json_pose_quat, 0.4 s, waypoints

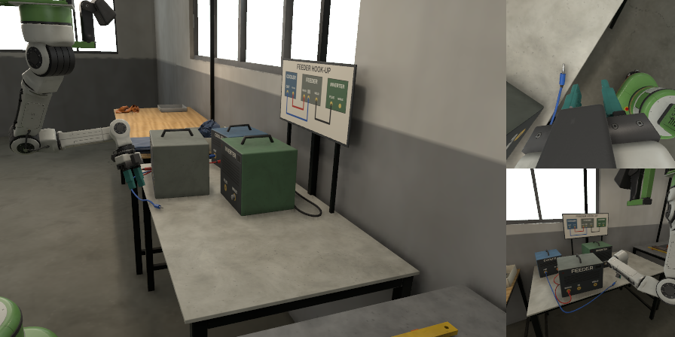R 570 89 124, 20 -37 -91, -74 -67 10, 40. Base. Camera 469 -1442 655, 34 89 -29, 94 -35 3
{"arm": {"position": [0.570, 0.089, 0.124], "rotation": [0.131, 0.897, -0.385, 0.170], "gripper": 0.040}, "base": [0.000, 0.000, 0.000]}

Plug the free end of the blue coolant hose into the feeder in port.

{"arm": {"position": [0.643, 0.123, 0.035], "rotation": [0.095, 0.866, -0.458, 0.176]}}
